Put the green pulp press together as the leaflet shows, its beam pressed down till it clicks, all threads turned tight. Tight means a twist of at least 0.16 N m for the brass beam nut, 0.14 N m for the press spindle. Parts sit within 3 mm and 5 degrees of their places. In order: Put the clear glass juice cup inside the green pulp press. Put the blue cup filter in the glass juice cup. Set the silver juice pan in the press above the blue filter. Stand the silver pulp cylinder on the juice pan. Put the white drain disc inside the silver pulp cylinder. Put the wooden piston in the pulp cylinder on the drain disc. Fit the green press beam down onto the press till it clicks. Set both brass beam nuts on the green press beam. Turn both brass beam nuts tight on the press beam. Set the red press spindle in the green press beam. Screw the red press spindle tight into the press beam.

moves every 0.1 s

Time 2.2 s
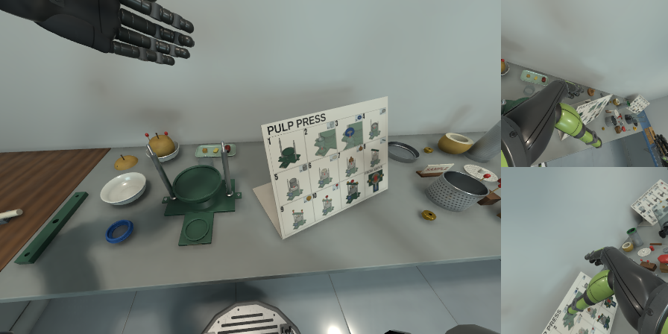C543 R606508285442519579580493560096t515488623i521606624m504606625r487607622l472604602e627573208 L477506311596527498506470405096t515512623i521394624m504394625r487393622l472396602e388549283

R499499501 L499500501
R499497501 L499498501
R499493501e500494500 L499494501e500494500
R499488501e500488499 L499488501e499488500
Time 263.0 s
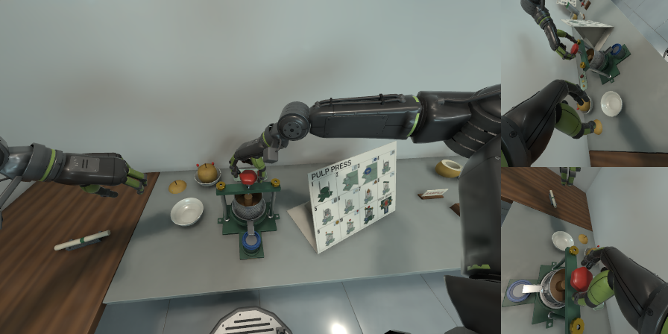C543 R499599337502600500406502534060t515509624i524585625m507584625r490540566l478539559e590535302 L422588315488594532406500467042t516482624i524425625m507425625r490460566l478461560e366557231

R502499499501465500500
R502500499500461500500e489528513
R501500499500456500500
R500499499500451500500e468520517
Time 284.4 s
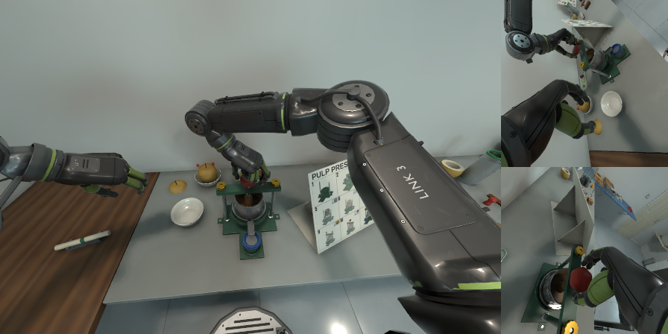C543 R500600337502600501598498481060t515509624i524584625m507585626r490541565l479539558e540537310 L422588314488594532406499467042t516482624i524425625m507425625r490460566l478461560e366557231

R501499499500459500500e508478494
R501499498500449500500r500499501e514470491
R502499498500448500500
R501499499500448500500
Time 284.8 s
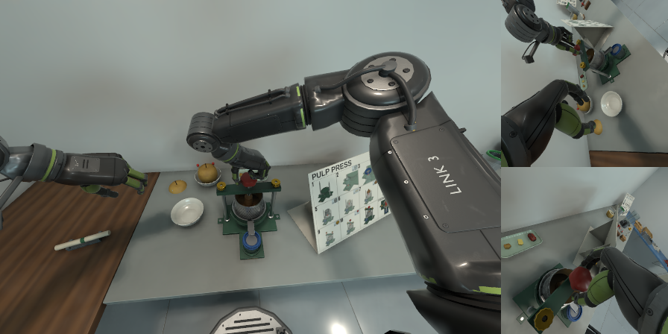C543 R500600337502600501592498540060t515509624i524584625m507585626r490540566l478539560e547528308 L422588314488594532406500467042t516482624i524425625m507425625r490460566l478461560e366557231

R501499500500448501500
R501499499500448501500
R501499499500448500500
R501499498500448500500e546504494
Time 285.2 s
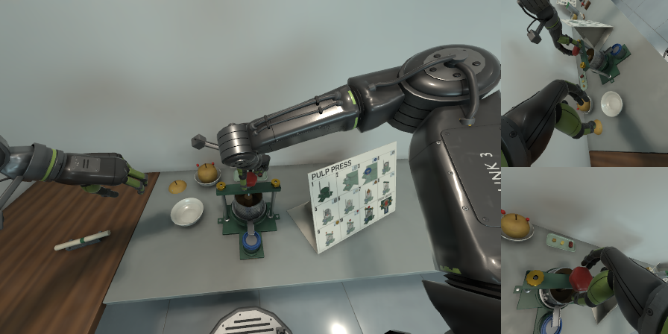C543 R500601337501600501535499594060t515509624i524584625m507585626r490540566l478539560e565526307 L422588315488594532406499467042t516482624i524425625m507425625r490460566l478461560e366557232

R501500498500449500500
R501499499500449500500e545511491
R501499499500451501500
R502499500500457501500
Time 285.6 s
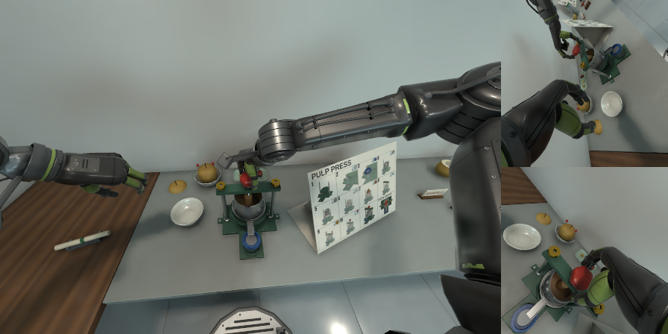C543 R499601337502600501451500587060t515509624i524584625m507585626r490540566l478539560e584531303 L422588315488594532406500467042t516482624i524425625m507425625r490460566l478461560e366557232

R502499500500462501500e520511495
R501499500499465500500
R501499500500466500500
R501500500500466501500e504518504
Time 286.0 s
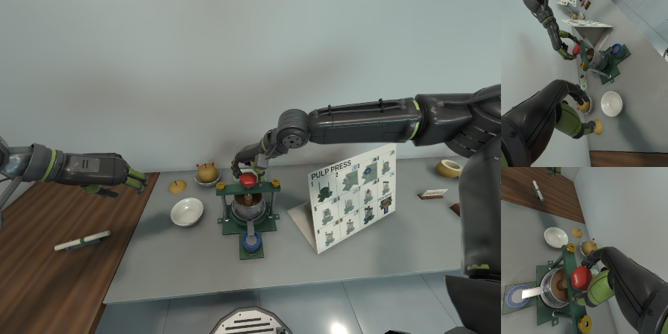C543 R499601337502600500416502554060t515509624i524584625m507585626r490540566l478539560e591536302 L422588315488594532406499467042t516482624i524425625m507425625r490460566l478461560e366557231

R501499500500466501500
R501499499500462500500
R502500499500458500500
R501499499501455500500e477524515
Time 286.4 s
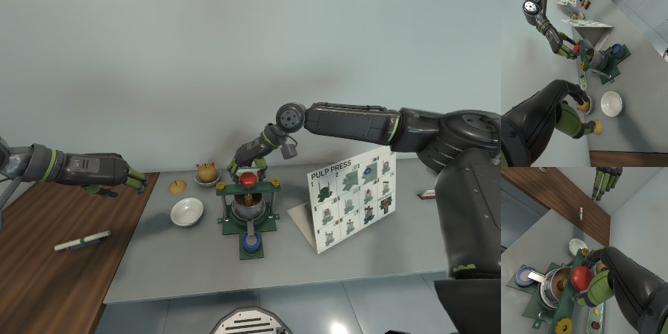C543 R499602337502600499400502502060t515509624i524584625m507585626r490540566l478539560e589548306 L422588314488594532406499467042t516482624i524425625m507425625r490460566l478461560e366557231

R500499499501451500500
R500499499500448500500e457511516
R501500498500447500500
R501499499501447500500e449503510
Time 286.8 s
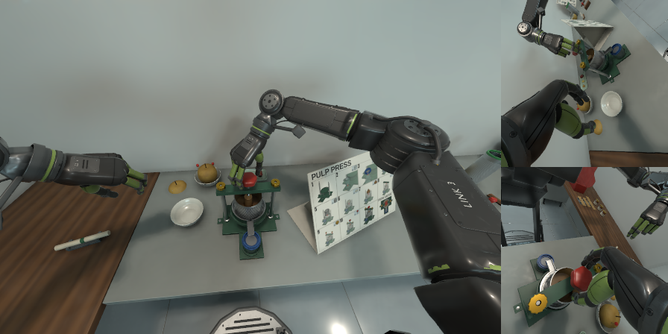C543 R499602337502600500432501426060t515509624i524584625m507585626r490540566l478539560e572554312 L422588314488594532406499467042t516482624i524425625m507425625r490460566l478461560e366557231

R502500499501447500500
R502499499500458499500t500505500i500495500m500495500
R502498499500479499500
R502499499501494499500t500505500i500495500m500495500
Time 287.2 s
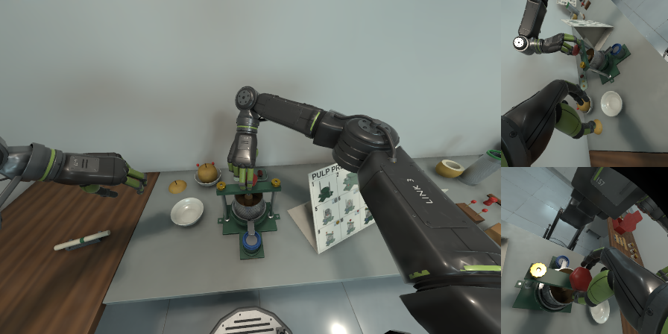C543 R500601336502600499484499401053t515512625i523580625m507581626r490540566l478539560e556554314 L422588314488594532406500467042t516482624i524425625m507425625r490460566l478461560e366557231

Rt500504500i500495500m500495500
Rt500504500i500495500m500495500
R501499499t500499500i500495500m500494500
Rt500502500i500499500m500498499
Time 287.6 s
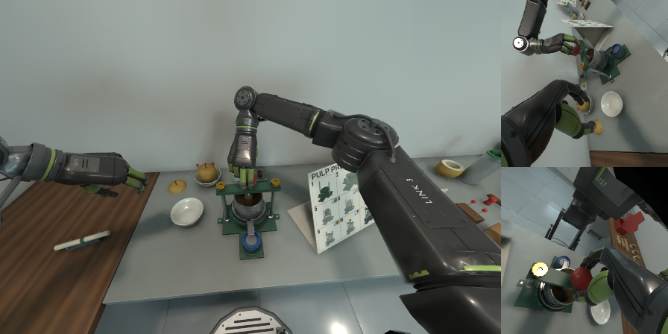C543 R500601337502600500485500401047t515514625i524576625m507577626r490540566l478539560e555554314 L422588314488594532406499467042t516482624i524425625m507425625r490460566l478461560e366557231

Rt501509499i500497500m499496499r500500498l501500498
Rt501517498i499494499m499494498r500500497l501500497
Rt501518497i499493499m500492498r500500497
R501499499500511500500t501518497i499490499m500490498r500500497l501500497e509497499
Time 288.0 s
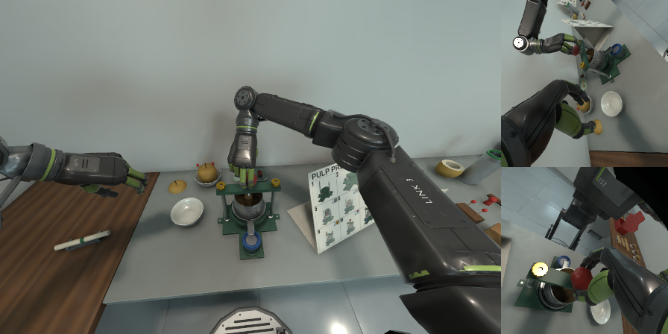C543 R500601337502600500485500401045t515516624i524576625m506577625r490540563l479539557e555554314 L422588314488594532406499467042t516482624i524425625m507425625r490460566l478461560e366557231

R501499499501533500500t501518497r500500497
R501500499501550500500r500500497l501500498e548499495
R502500499500557501500i499490498m500490497r500500497l500500498
R502500500500557501500e553494486
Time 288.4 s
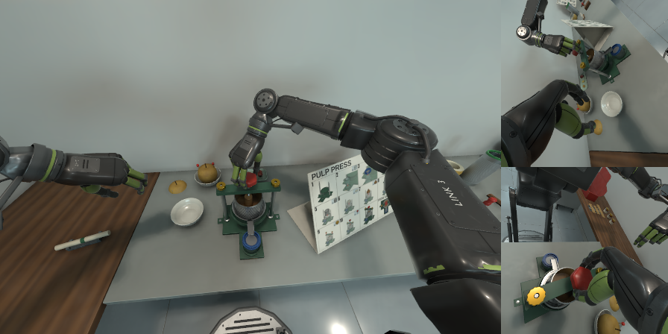C543 R500602337503600500428502431044t515516624i524575626m506576626r490540560l479539554e573553312 L422588314488594532406499467042t516482624i524425625m507425625r490460566l478461560e366557231

R501500500500556500500i499491498r500501497l500500498
R501500500500553500500e536480483
R502499500501546501500
R502499500501540501500t502518497r500501499l500501499e515470486
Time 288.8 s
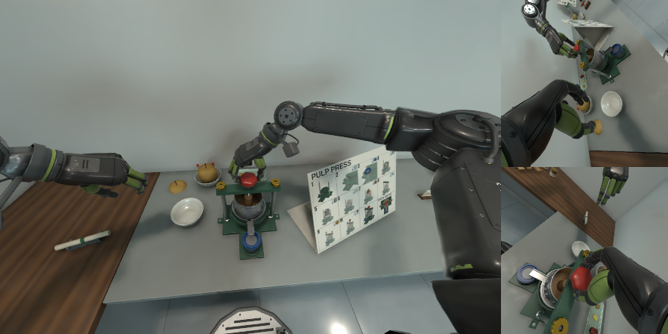C543 R499602337502600500400502501044t515516624i524575625m507576625r490540557l479539553e589545305 L422588315488594532406500467042t516482624i524425625m507425625r490460566l478461560e366557231

R502500500500537500500
R502500499500535500500
R503500499501533500500r499501499l500501499
R503500499500532500500e491477495
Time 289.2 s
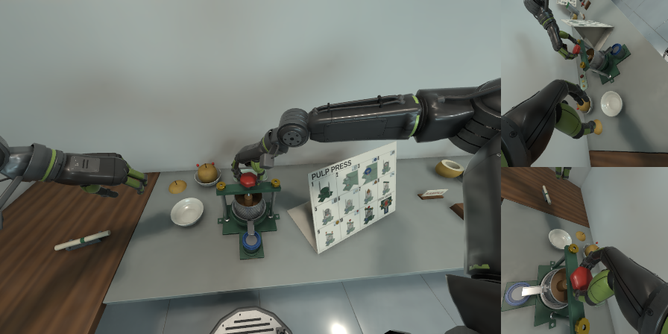C543 R499602337502600500411501546044t515516624i524575625m507576625r490541557l478540552e589531301 L422588315488594532406500467042t516482624i524425625m507425625r490460566l478461560e366557231

R503500499500534499500e493498503
R503500499500538499500r500502499l500501500e492517511
R503500499500541500500e484514513
R503500499500548499500
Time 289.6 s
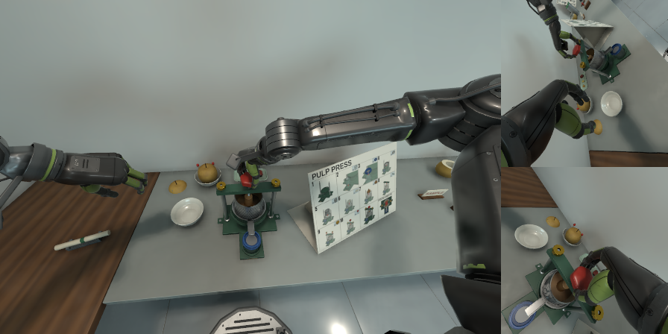C543 R499601337500600500454500589044t516517625i524576625m507577625r490543556l478542551e585533303 L422588314488594532406499467042t516482624i524425625m507425625r490460566l478461560e366557231

R503500499500554499500
R502500499501557499500
R502500499500557499500e445495509
R503500499500557499500
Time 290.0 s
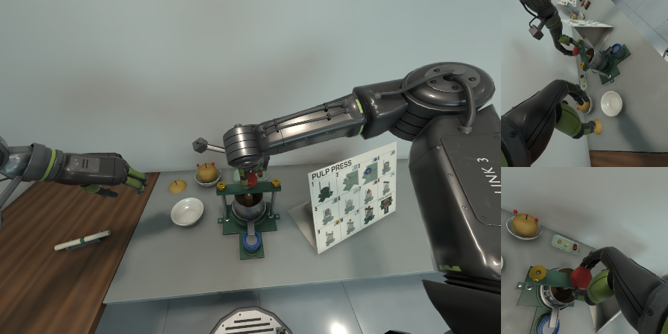C543 R499601338500600501535499594044t517517625i524576625m507576625r490543555l478542551e565530309 L422588314488594532406499467042t516482624i524425625m507425625r490460566l478461560e366557231

R503500499500557499500e450501503
R503499499500557499500t498518496
R503499499500557499500e459502497
R502499499500557500500e468514501
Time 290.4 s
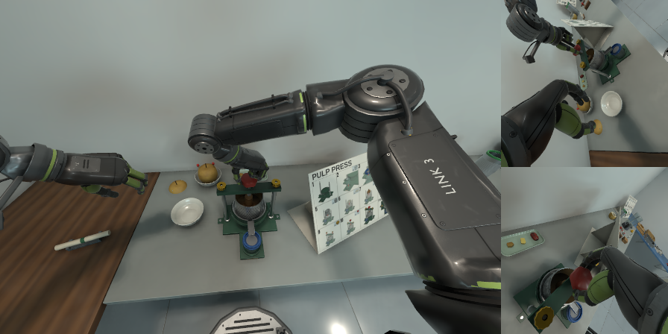C543 R500601337502600501590498543044t517516624i524575625m507575625r490543555l478542551e546532309 L422588314488594532406499467042t516482624i524425625m507425625r490460566l478461560e366557231

R502498498501554500500t499515498i499493499m500494499e481527506
R502498498500534500500t501506500i499498500m500497500
R502498498500512500500t501499500i500501500m500501500
Rt501497500i500503500m500503500
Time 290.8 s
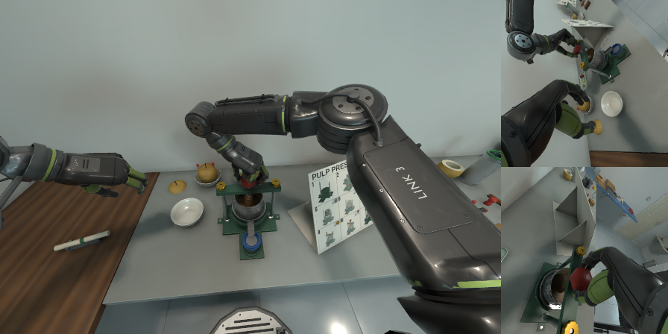C543 R500601337502600501598498482046t515514625i524575625m507576626r490543555l478542551e541539310 L422588314488594532406499467042t516482624i524425625m507425625r490460566l478461560e366557231

Rt501496500i500505500m500505500
Rt500494500i500509500m500508500r500499502l500500502
Rt499496500i500507500r500498506l501498505
Rt499499500r500498504l501497505
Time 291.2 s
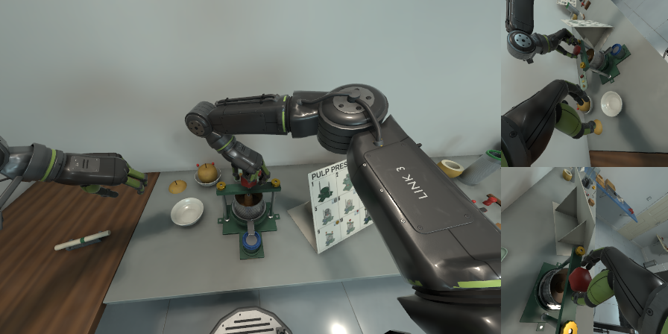C543 R500601337502600501598498482058t516509625i524582625m507582626r490543557l478542552e541539311 L422588314488594532406499467042t516482624i524425625m507425625r490460566l478461560e366557232

Rm499501500r500498506l501498505
Rr500499505l500500503
Ri499500500l500500502
Rr500500502l500500502
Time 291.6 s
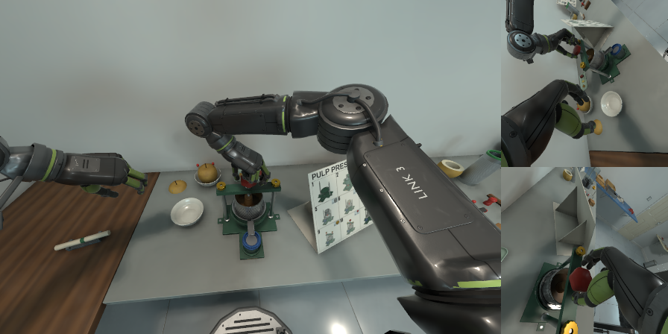C543 R500601337502600501598498482061t515509625i524584625m506584625r490540565l478539558e541539311 L422588314488594532406499467042t516482624i524425625m507425625r490460566l478461560e366557231

Rr500500501
R502499500500498500500r500500501l501500501
R501499499500479500500e502488497
R501500499501457500500e508474493
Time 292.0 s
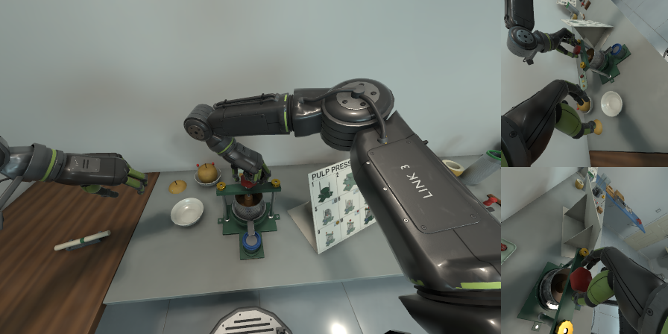C543 R500601337502600501600498504061t515509625i523584625m506584625r490540566l479539560e541537310 L422588314488594532406499467042t516482624i524425625m507425625r490460566l478461560e366557231

R501499498500446500500e517472492
R502499498500444500500
R502499499500445501500
R501499499500445500500
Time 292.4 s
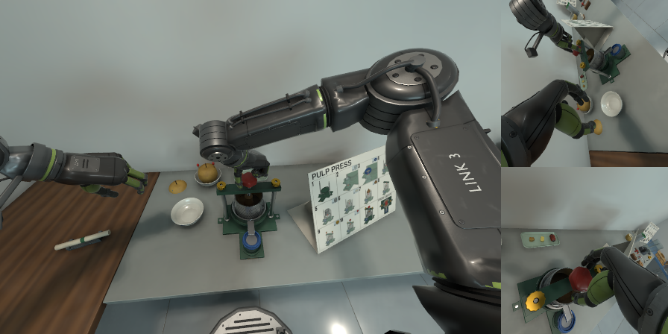C543 R500601338501600501563498578060t515509625i523584625m506584625r490540566l479539560e553527308 L422588315488594532406500467042t516482624i524425625m507425625r490460566l478461560e366557232

R501499499500444500500
R501499499500444500500
R501499498500444500500e551505492
R501499498500445500500
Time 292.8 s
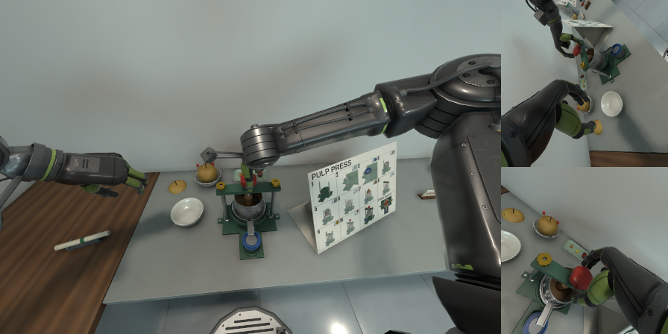C543 R499602337502600501483499599060t515509625i523584625m506584625r490540566l479539560e574528306 L422588314488594532406499467042t516482624i524425625m507425625r490460566l478461560e366557231

R501499499500450500500
R501499500499456501500e532512492
R501499500499460501500
R501499500500463501500
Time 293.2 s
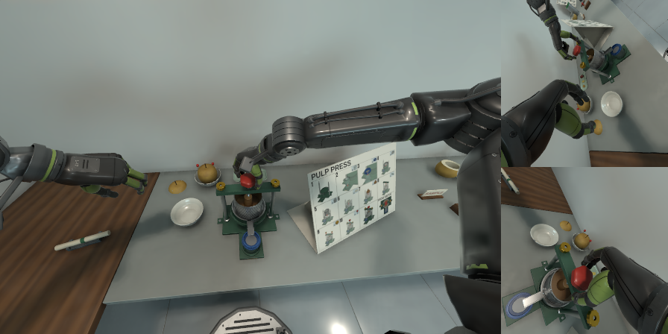C543 R499602337502600500426501567060t515509625i523584625m506584625r490540566l479539560e588533302 L422588315488594532406499467042t516482624i524425625m507425625r490460566l478461560e366557231

R501499500500465501500
R502499500500466500500e506516502
R502499500500465500500
R501499499500464500500e496525509
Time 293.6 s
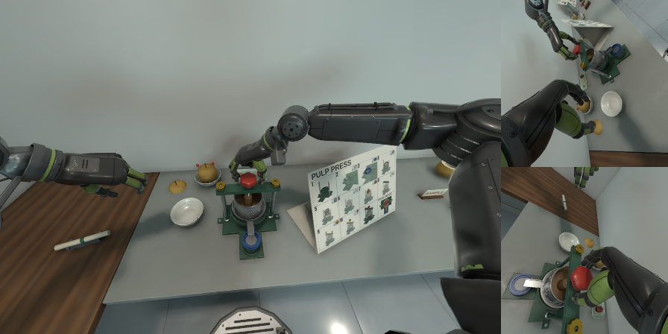C543 R500602337502600500402502521060t515509625i523584625m506584625r490540566l479539560e591541303 L422588314488594532406499467042t516482624i524425625m507425625r490460566l478461560e366557231

R501500499500463501500
R501500499501457500500e480523514
R501500499501451500500
R500498499500446500500e458516517
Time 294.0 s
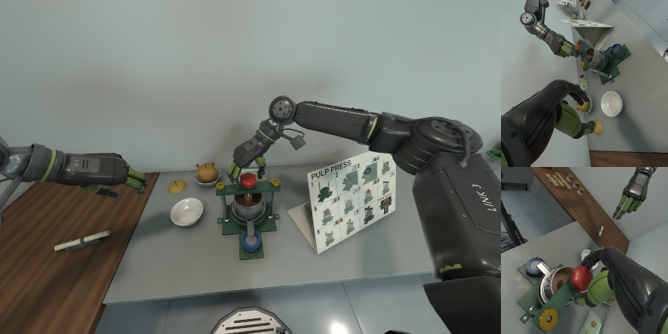C543 R499603337502600500411502455060t515509625i523584625m506584625r490540566l479539560e583551309 L422588314488594532406499467042t516482624i524425625m507425625r490460566l478461560e366557231

R500499499500444500500
R501499499500444500500e444505513
R502500499501444500500t500502500i500498500m500497500
R502499499501460500500t500505500i500495500m500495500e459498504
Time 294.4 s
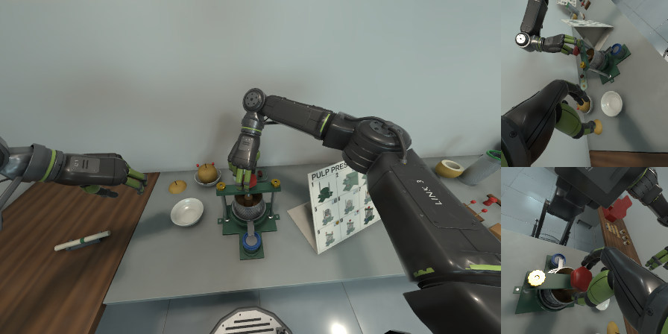C543 R500602336501600500465500406060t515509625i523584625m506584625r490540566l479539560e561555314 L422588314488594532406499467042t516482624i524425625m507425625r490460566l478461560e366557231

R502499499500483499500m500495500
Rt500504500i500495500m500495500
Rt500504500i500495500m500495500
Rt500504500i500495500m500495500
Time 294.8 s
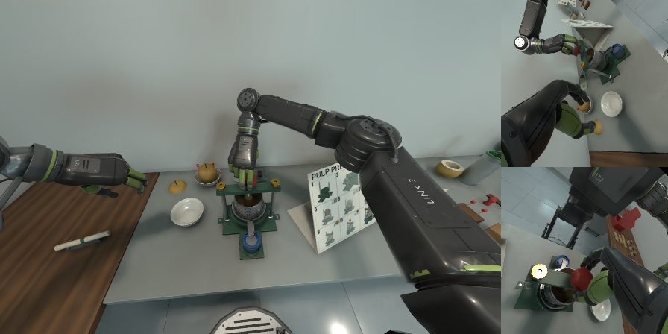C543 R500602337502600500480500402048t515515625i523577625m506577626r490540566l479539560e557554314 L422588314488594532406499467042t516482624i524425625m507425625r490460566l478461560e366557231

Rt500499500i500495500m500499500
Rt500502500i500499500m500498499
Rt500512498i500495499m500494498r500500498l500500498
Rt501522496i499491498m500490497r500500497
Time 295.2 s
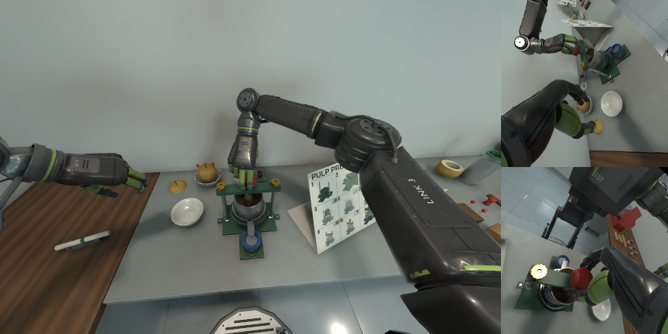C543 R500602337502600500479500402046t515515625i524576625m506577625r490540566l479539559e557554315 L422588314488594532406499467042t516482624i524425625m507425625r490460566l478461560e366557231

Rt501525495i499489498m500488497l501500497
R501499499501516500500r500500497
R501499498501539500500t501525495i499487498m500486497r500500497l501500498e536499498
R501500499500552500500r500500497l500500498
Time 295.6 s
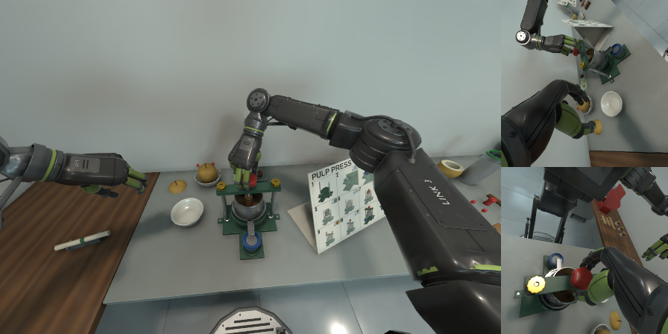C543 R500602337503600500445502417044t515517624i524575625m506576625r490540561l479539556e565554314 L422588314488594532406500467042t516482624i524425625m507425625r490460566l478461560e366557231

R501500499500555501500r500500497l500500498e551495489
R501500499500555501500
R501500500500555500500t502525494m499486496r500501497l500501498
R501500500500550500500e532476483
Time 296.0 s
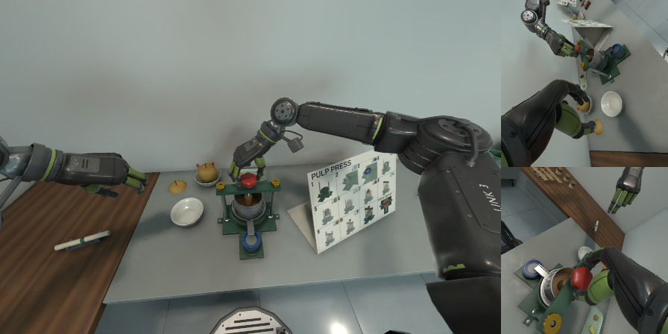C543 R499603337503600499401502483044t515517624i525575625m506576625r490541558l479540553e585550308 L422588315488594532406499467042t516482624i524425625m507425625r490460566l478461560e366557231

R502500499501543501500
R502500500501539500500m500486496r500501499l500501498e510467487
R502500500500536500500
R502500499500533500500
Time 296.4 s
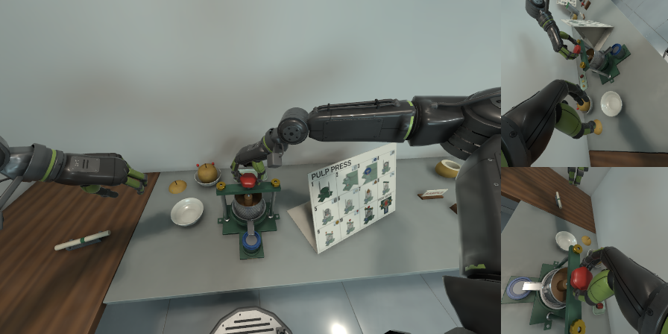C543 R499603337501600500408501539044t516517624i525575625m506576625r490542557l478541551e591537302 L422588315488594532406500467042t516482624i524425625m507425625r490460566l478461560e366557232

R502500499500532500500i498487497r499501499
R503501498500533499500e491487499
R503501498500536499500e494509507
R503500499500538500500e491519512
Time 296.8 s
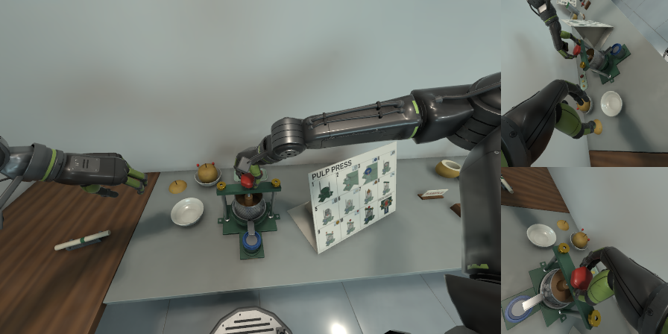C543 R499602337501600501439500580044t516518624i524576625m506577625r490542556l478541551e588531302 L422588315488594532406500467042t516482624i524425625m507425625r490460566l478461560e366557232

R503500499500543500500
R503500499499550500500
R503500499499554499500
R503500499500555499500
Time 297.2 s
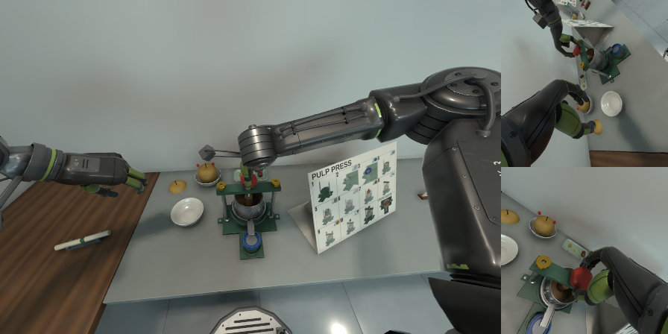C543 R499602337500600501510499600044t517517624i525575625m506576625r490542556l478541551e574532307 L422588314488594532406499467042t516482624i524425625m507425625r490460566l478461560e366557231

R503500499500555499500e448498509
R503500499499555499500e448496504
R503500498500555500500
R503500498500555500500e459508502
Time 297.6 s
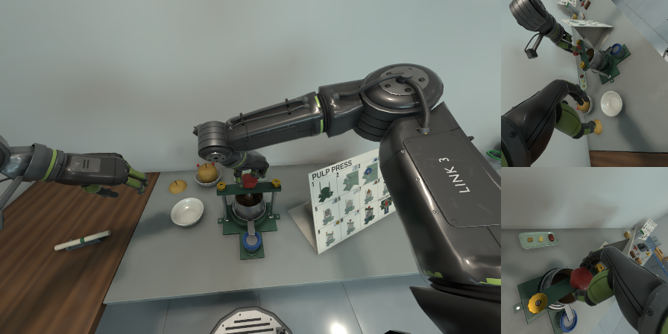C543 R500602338501600502574498568044t517517624i525575625m507575625r490542556l478541551e554532310 L422588314488594532406499467042t516482624i524425625m507425625r490460566l478461560e366557231

R503500498499548500500e465501498
R503499497499536500500e473495495
R502499496500528500500
R502499495500525500500t506526494i497489498r500501499e491516504
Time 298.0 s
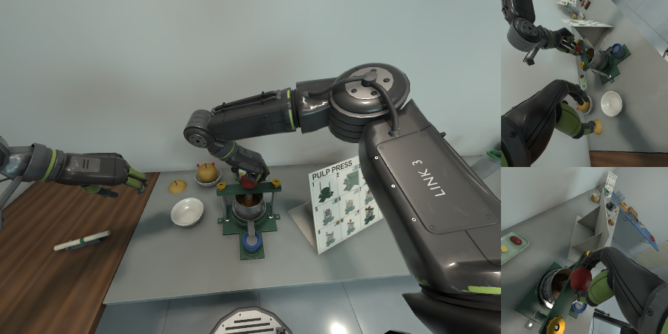C543 R500602337502600502599498511043t510516624i525574625m507575625r490542556l478541551e543531308 L422588314488594532406499467042t516482624i524425625m507425625r490460566l478461560e366557231

R502499497500522500500t508526495m499488497e496521506
R502499498499519501500t510526495e497520506
R501499500500514501500
Rt513526494m500491497
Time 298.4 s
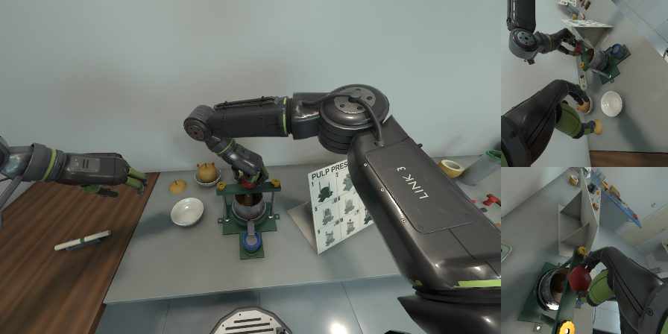C543 R500602337503600502599497488042t508517624i525574625m506573625r490543556l478541551e541539311 L422588314488594532406499467042t516482624i524425625m507425625r490460566l478461560e366557232

R501499500500502501500
Rt516526494i497487497
hold
R502499501t517526494
hold
Rt509513499i498493499m499495499
Rt499500500i501500500m500500501
Rt500498500i500502500m500502500
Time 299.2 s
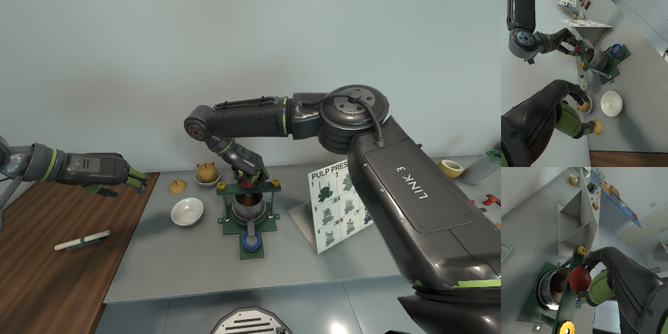C543 R500602337503600501599497488043t509516624i524574625m506573625r490543556l478541551e541539311 L422588315488594532406499467042t516482624i524425625m507425625r490460566l478461560e366557232

Rt501497500i500504500m500504500
Rt503491500i499511500m500511500r500499502l500499502
Rt506488500i500511500m500513500r500497503l501497503
Rt506492500i500508500r500498506l501498505
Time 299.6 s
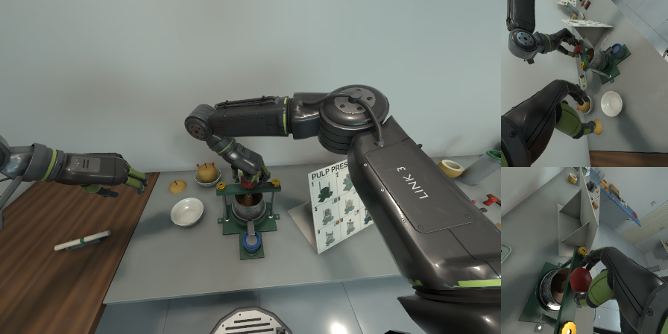C543 R500602337502600501599498487062t510507624i524585625m507584625r490541558l478540553e541539311 L422588314488594532406499467042t516482624i524425625m507425625r490460566l478461560e366557231

Rt504498500i500503500m500504500r500499504
hold
Rt501502500r500500502l500500502
Rr500500502
Rr500500502l500500502
Rr500500502
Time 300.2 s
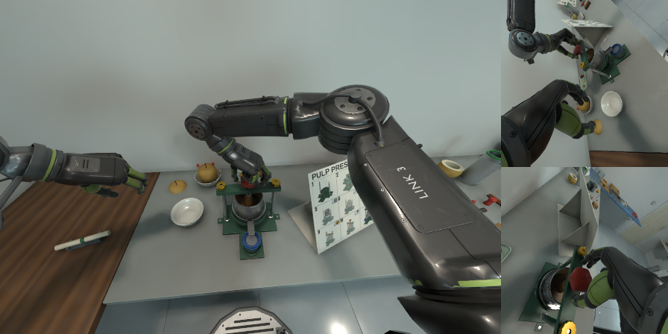C543 R500602337502600501599498487067t515505624i524587625m507588625r490541563l478539557e541539311 L422588314488594532406499467042t516482624i524425625m507425625r490460566l478461560e366557231

Rr500500502l501500502
Rr500500502
R501494499
R501485499e497489496
R501476499e496480493
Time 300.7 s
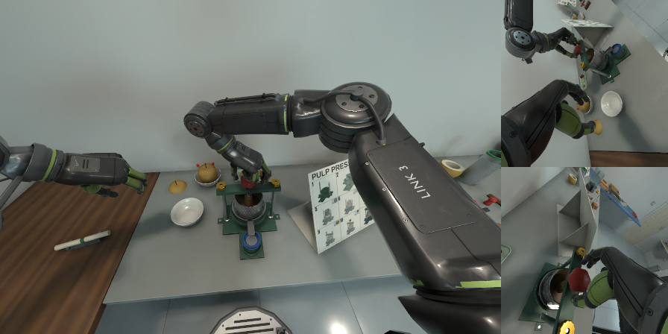C543 R500599337502600501599498487067t515506624i524587625m507588625r490541566l479539560e541537310 L422588314488594532406499467042t516482624i524425625m507425625r490460566l478461560e366557231

R501469499e495474490
R501465499e493471487
R502464499e492470484
R502466499e492473484
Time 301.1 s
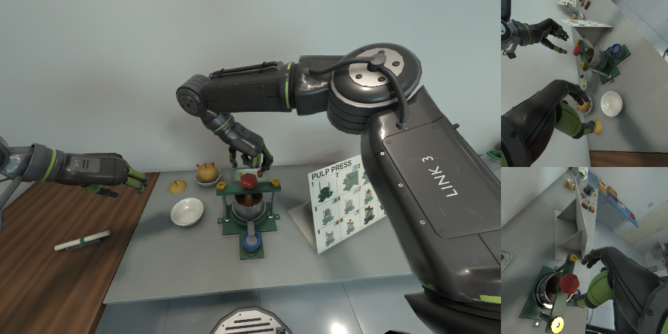C543 R500587337502600501599498487067t515506624i524587625m507588625r490541566l479539560e539524305 L422588314488594532406499467042t516482624i524425625m507425625r490460566l478461560e366557231

R501472499e492480487
R501482499e493488491
R502492499
hold
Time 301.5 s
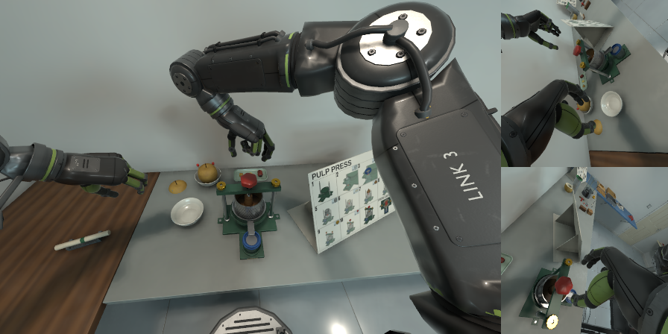C543 R500576337502600501599498487067t515506624i524587625m507588625r490541566l479539560e537518301 L422588315488594532406499467042t516482624i524425625m507425625r490460566l478461560e366557232

hold
hold
hold
R501499499
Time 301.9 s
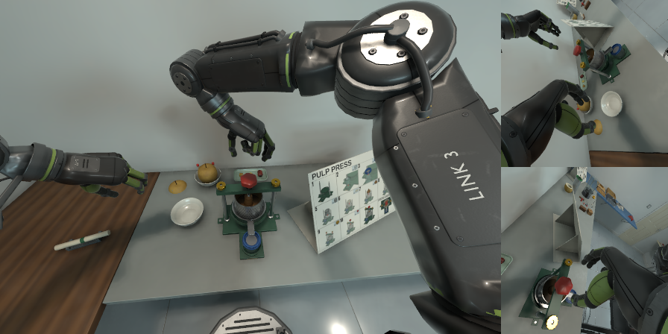C543 R500576337502600501599498487067t515506624i524587625m507588625r490541566l479539560e537518300 L422588314488594532406499467042t516482624i524425625m507425625r490460566l478461560e366557232

hold
hold
hold
hold
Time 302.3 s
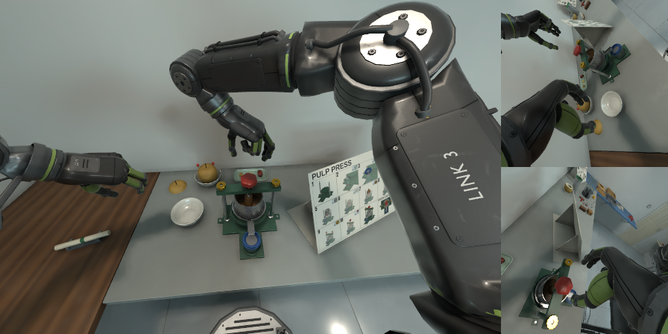C543 R500576337502600501599498487067t515506624i524587625m507588625r490541566l479539560e537518301 L422588314488594532406499467042t516482624i524425625m507425625r490460566l478461560e366557232

done
